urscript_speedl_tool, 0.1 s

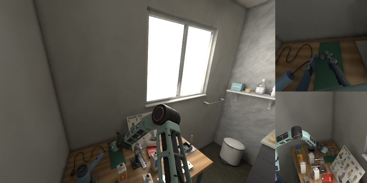R -215 652 644, -49 66 57, 77 2 64, 32. Base. Camera 728, 0 26 97, 100 0 0

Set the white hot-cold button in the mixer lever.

speedl(in_tool([-0.007, 0.000, 0.018, 0.00, 0.00, 0.00]), a=5)
rq_move(195)
set_base([0.000, 0.000, 0.00])
